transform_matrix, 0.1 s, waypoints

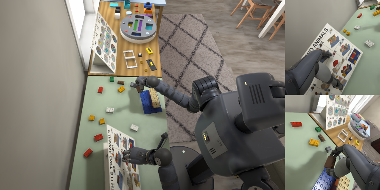R 279 -549 80, 7 1 -100, 13 -99 0, 42, tips 15 18 124, 23 76 126, 6 76 125, -10 43 56, -22 42 51. L 420 -61 202, 0 0 -100, -82 57 0, 96, tips 15 12 123, 21 -106 124, 4 -106 125, -13 -107 122, -28 -104 102. Base. Camera 533 179 1159, -20 -52 -83, -96 25 8
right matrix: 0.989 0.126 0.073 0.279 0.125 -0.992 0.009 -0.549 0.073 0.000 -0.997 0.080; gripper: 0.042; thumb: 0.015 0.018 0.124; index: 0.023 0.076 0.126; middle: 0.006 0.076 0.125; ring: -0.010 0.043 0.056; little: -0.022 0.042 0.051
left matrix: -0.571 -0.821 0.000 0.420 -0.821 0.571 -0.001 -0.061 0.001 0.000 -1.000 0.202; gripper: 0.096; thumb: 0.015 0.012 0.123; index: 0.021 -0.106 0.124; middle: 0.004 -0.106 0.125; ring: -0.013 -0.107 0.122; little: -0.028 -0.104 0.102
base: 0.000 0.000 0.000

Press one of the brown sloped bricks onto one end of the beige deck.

right matrix: 0.932 0.356 0.071 0.266 0.355 -0.934 0.029 -0.547 0.076 -0.002 -0.997 0.083; gripper: 0.028; thumb: 0.016 0.036 0.120; index: 0.023 0.067 0.124; middle: 0.006 0.066 0.122; little: -0.021 0.041 0.052
left matrix: -0.565 -0.825 0.001 0.420 -0.825 0.565 0.001 -0.060 -0.001 0.000 -1.000 0.202
